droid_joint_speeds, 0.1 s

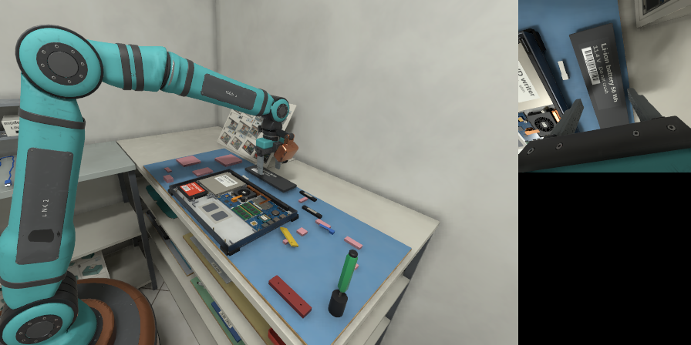R joints -7 13 94 0 73 86, 773 86 62, 0 0 -100, 98 19 0, 80. Camera 328 -593 431, 46 78 -43, 87 -49 5

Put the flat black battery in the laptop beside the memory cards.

[0.00, 0.01, -0.01, 0.00, 0.00, 0.00, 0.27]
